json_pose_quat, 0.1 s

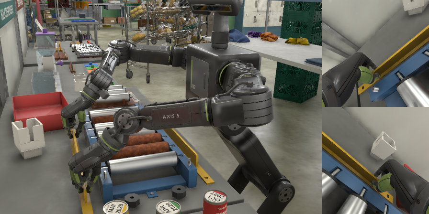R 579 -13 972, 7 1 -100, 99 14 7, 0, tips 16 35 124, 16 55 126, 7 45 63, -10 43 56, -22 42 51. L 576 358 974, 8 -1 -100, -99 13 -8, 0, tips 15 -38 124, 16 -58 125, 7 -45 63, -10 -42 56, -22 -42 51. Base. Camera 623 1147 1457, -29 -90 -32, -95 31 0
{"right": {"position": [0.579, -0.013, 0.972], "rotation": [0.025, 0.655, 0.755, 0.025], "gripper": 0.000, "thumb": [0.016, 0.035, 0.124], "index": [0.016, 0.055, 0.126], "middle": [0.007, 0.045, 0.063], "ring": [-0.010, 0.043, 0.056], "little": [-0.022, 0.042, 0.051]}, "left": {"position": [0.576, 0.358, 0.974], "rotation": [0.025, -0.661, 0.750, -0.030], "gripper": 0.000, "thumb": [0.015, -0.038, 0.124], "index": [0.016, -0.058, 0.125], "middle": [0.007, -0.045, 0.063], "ring": [-0.010, -0.042, 0.056], "little": [-0.022, -0.042, 0.051]}, "base": [0.000, 0.000, 0.000]}

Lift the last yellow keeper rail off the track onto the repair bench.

{"right": {"position": [0.578, -0.013, 0.994], "rotation": [0.025, 0.654, 0.755, 0.025], "gripper": 0.008, "thumb": [0.016, 0.027, 0.124], "index": [0.015, 0.065, 0.125], "middle": [0.007, 0.043, 0.066], "ring": [-0.010, 0.042, 0.060], "little": [-0.022, 0.041, 0.054]}, "left": {"position": [0.575, 0.358, 0.994], "rotation": [0.025, -0.660, 0.750, -0.031], "gripper": 0.007, "thumb": [0.015, -0.029, 0.124], "index": [0.015, -0.066, 0.125], "middle": [0.007, -0.045, 0.065], "ring": [-0.010, -0.042, 0.059], "little": [-0.022, -0.041, 0.054]}}
